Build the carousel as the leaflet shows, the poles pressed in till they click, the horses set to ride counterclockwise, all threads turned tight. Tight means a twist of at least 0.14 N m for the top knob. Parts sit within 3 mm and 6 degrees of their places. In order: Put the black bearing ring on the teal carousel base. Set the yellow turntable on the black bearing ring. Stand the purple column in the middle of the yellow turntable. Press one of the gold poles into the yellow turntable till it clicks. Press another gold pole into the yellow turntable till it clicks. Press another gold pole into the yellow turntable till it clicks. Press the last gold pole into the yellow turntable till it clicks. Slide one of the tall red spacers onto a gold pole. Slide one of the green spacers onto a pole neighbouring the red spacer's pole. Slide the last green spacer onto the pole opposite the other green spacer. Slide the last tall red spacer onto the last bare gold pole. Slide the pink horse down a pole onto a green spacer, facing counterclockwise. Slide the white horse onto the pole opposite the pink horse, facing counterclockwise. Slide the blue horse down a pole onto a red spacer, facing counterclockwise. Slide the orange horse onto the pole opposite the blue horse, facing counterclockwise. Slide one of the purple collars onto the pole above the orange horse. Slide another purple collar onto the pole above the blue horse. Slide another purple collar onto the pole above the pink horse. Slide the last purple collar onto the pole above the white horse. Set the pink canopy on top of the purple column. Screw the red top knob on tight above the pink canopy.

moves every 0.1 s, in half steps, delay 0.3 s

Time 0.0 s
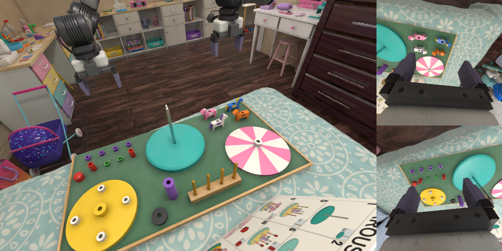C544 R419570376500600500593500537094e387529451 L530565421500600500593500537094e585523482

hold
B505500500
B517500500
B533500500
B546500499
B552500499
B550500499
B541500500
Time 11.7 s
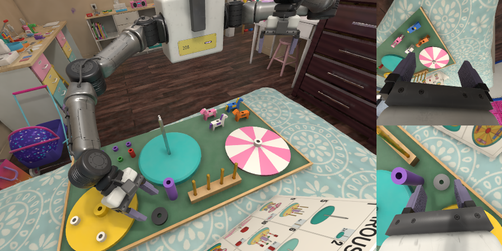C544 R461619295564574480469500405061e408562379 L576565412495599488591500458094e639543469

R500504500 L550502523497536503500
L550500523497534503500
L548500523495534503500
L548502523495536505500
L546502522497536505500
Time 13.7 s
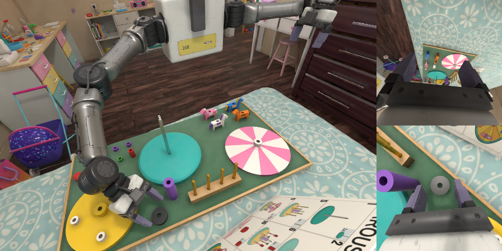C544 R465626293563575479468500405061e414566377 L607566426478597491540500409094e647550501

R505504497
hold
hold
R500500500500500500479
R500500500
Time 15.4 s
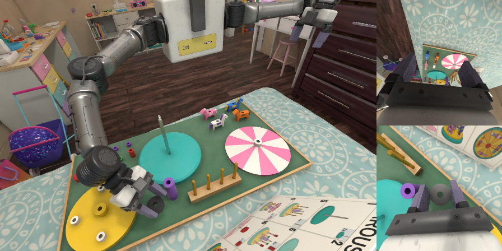C544 R468609295563575480470500405047e408555378 L607566426478597490540500409094e647549502

R496396530502492499500
R497402536502494500500e470452519
R495416544500494500500e465454524
R494432554500494500500
R491454566500494500500
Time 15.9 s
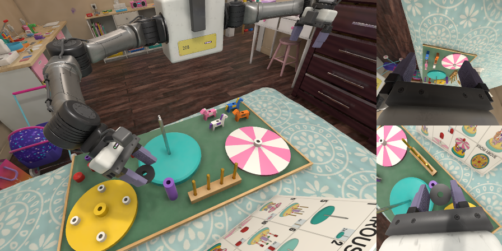C544 R467583302565575484476500403047e401544382 L607566426478597490540500409094e647549502

R490474578500494500500
R489490592502494500500
R489498600502492499500
R488502596
R489504582500496500500
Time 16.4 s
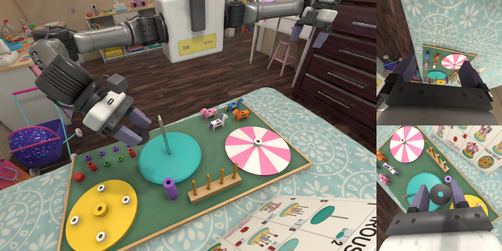C544 R465569323565575488482500402047e385537393 L607566426478597490540500409094e647549502

R494508554500496500500e472502530
R497514528e483502518
R499512510
R500510502
hold
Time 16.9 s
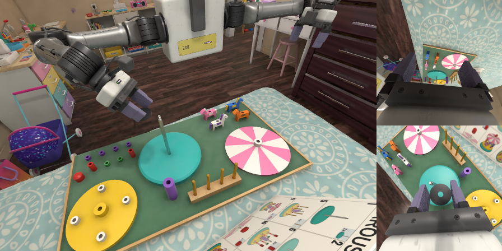C544 R462571341566575490485500401047e374539403 L607566427478597491540500409094e647549502

R500502500
R500502500
hold
hold
hold
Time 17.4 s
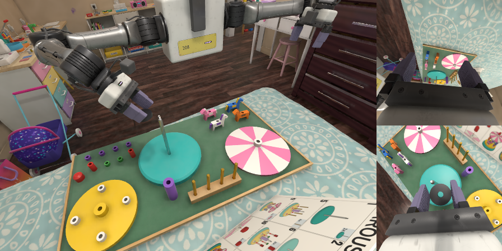C544 R462572341566575490485500401047e374540403 L607566427478597491540500409094e647549502

hold
R513502505
R526502513
R533504515
R533506515
R528506513
R518506509
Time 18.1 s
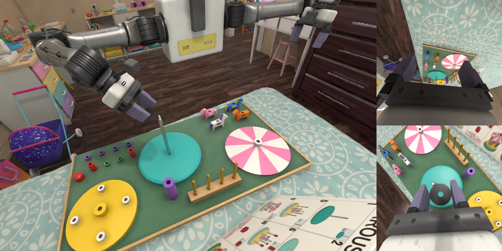C544 R465572343566575490485500401047e374540403 L607566427478597491540500409094e647549502

R511508505
R506508501
R502508500
R500510500
R498514500
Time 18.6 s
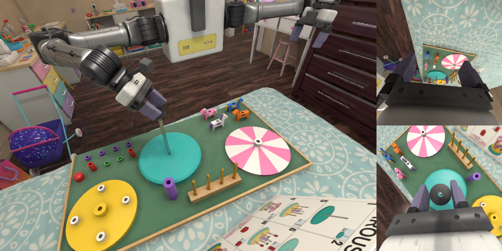C544 R472575346566575490485500401047e377539400 L607566427478597491540500409094e647549502

R498518500
R500528500
R500540500
R500554500
R500566500502502500500e506510493
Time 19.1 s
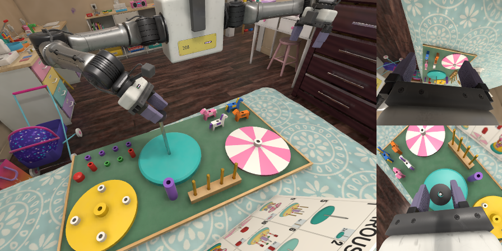C544 R472578346566575490485500401047e377540400 L607566427478597491540500409094e647549502

R500572500504502501500
R500574500504500499500
R500578500504500499500
R500578500504500499500
R500578500
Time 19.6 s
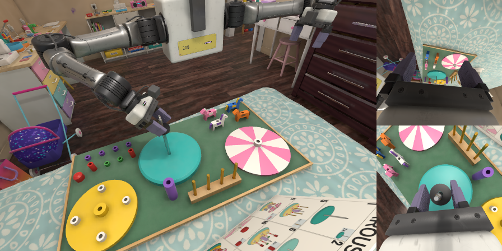C544 R472595345566575491485502401047e378545398 L607566427478597491540500409094e647549502

R500574500
R498562500e514516487
R500548500
R500532500
R498520500
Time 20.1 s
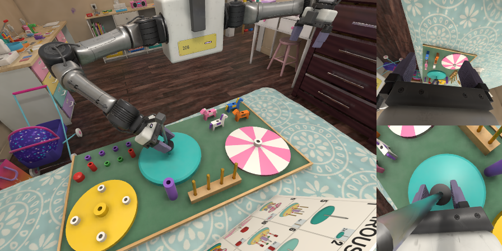C544 R472614345566575493485504401047e381551395 L607566426478597491540500409094e647549502

R498510500
hold
hold
R502500500500500500510
R502500500500500500505
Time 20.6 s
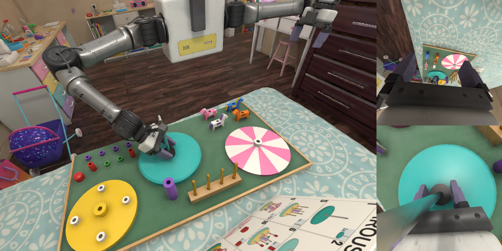C544 R471623345566575493485504401047e382553394 L607566427478597491540500409094e647549502

hold
R500500500
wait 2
R500498500500500500507
R500480500
R500458500
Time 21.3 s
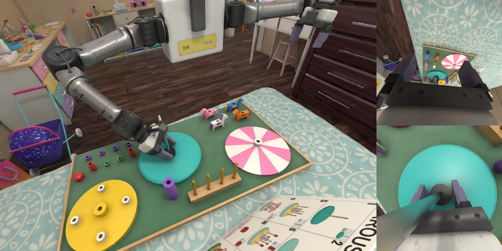C544 R472623345566575493485504401052e383553394 L607566427478597491540500409094e647549502

R498432500
R496420499
R492430498
R481452495
R454484488
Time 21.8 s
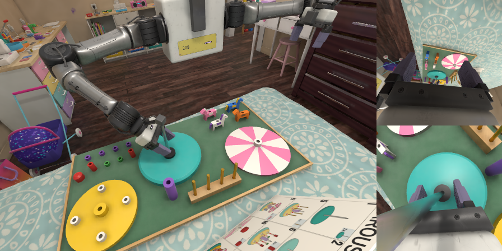C544 R471609345566575493485504401059e380549396 L607566427478597490540500409094e647549502

R428506482500502500500e471502532
R408518479500504500500
R401520475498504500493
R401524466498504500500
R406522457
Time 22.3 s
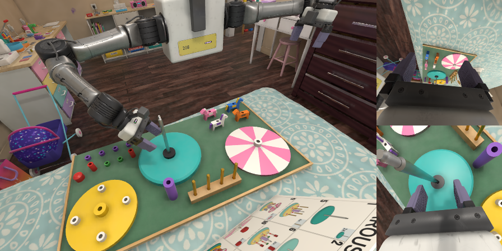C544 R457605342566575492484504401059e373548403 L607566427478597490540500409094e647549502

R411522446498504501500
R417520435
R428518426498504501500e525502467
R436518418498504500500
R445514409498504501500
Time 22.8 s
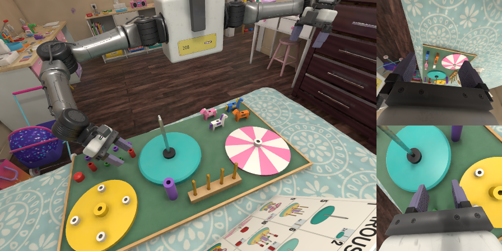C544 R433611331566574489481503402052e370551407 L607566427478597491540500409094e647549502

R452516407498504501500
R460514413498504501500e576540437
R469516428e583550443
R479520453
R490520475
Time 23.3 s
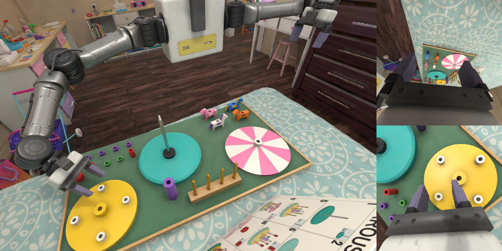C544 R416615306566574485478501403052e386558391 L607566426478597491540500409094e647549502

R495514488
R499510496500502500500
R500506498
Re500510502
hold
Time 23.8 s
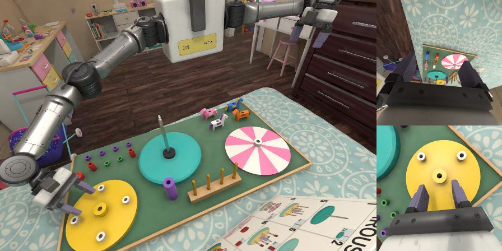C544 R413619299565574485477501403052e398564384 L607566427478597491540500409094e647549502

R498502500
hold
hold
R502500500
hold
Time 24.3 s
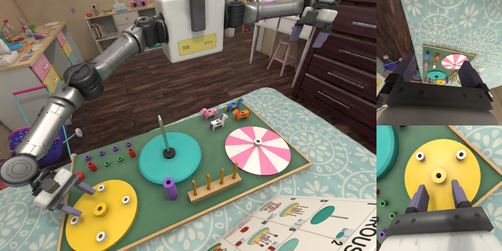C544 R413619299565574484476501403052e399566384 L607566427478597491540500409094e647549502

hold
hold
R511504497
R522510493
R533516492
R537518493
